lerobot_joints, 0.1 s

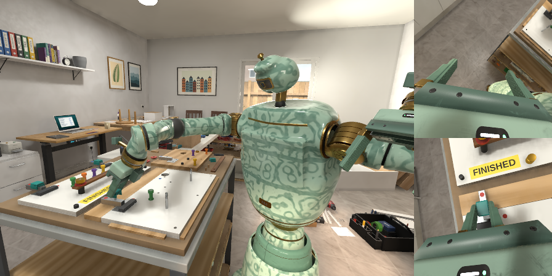R joints 102 16 -86 69 99 -125 144, 677 -179 86, 33 -42 -84, -79 -62 0, 25. L joints 149 100 -88 134 146 -115 56, 369 372 254, 54 -22 -81, -38 -92 -1, 110. Torso joints 225. Base. Camera 798 458 376, -58 -79 -20, -81 59 2
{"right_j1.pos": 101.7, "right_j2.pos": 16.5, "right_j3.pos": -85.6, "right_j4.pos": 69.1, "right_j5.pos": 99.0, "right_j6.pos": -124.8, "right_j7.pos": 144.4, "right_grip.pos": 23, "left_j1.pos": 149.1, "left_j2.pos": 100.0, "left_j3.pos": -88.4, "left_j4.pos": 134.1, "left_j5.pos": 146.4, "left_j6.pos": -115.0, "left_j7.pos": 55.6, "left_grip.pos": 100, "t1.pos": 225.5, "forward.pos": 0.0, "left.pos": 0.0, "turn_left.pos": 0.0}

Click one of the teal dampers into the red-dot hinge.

{"right_j1.pos": 101.2, "right_j2.pos": 16.6, "right_j3.pos": -85.7, "right_j4.pos": 69.3, "right_j5.pos": 98.5, "right_j6.pos": -124.3, "right_j7.pos": 144.2, "right_grip.pos": 1, "left_j1.pos": 149.1, "left_j2.pos": 100.0, "left_j3.pos": -88.4, "left_j4.pos": 134.0, "left_j5.pos": 146.4, "left_j6.pos": -115.0, "left_j7.pos": 55.5, "left_grip.pos": 100, "t1.pos": 225.5, "forward.pos": 0.0, "left.pos": 0.1, "turn_left.pos": 0.0}
